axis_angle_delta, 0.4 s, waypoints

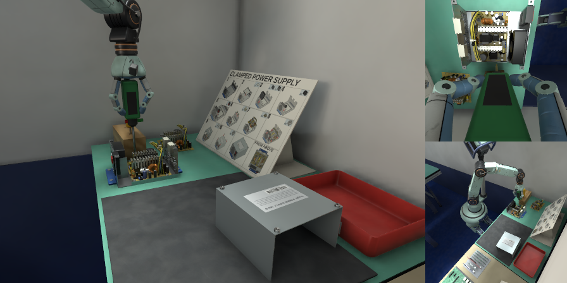R 355 294 166, 1 -3 -100, -87 48 -2, 40, tips 0 -28 146, 26 16 146, -22 13 145. Base. Camera 247 -522 330, 39 87 -31, 91 -41 1

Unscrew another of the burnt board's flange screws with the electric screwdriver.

position: -1.7 -0.9 -0.4; rotation: 0.09 1.00 -0.01 0.3; gripper: 2.5; thumb: 0.0 2.9 -1.5; index: -3.6 -2.2 -2.2; middle: 3.3 -2.0 -2.3
base: 0.0 0.0 0.0
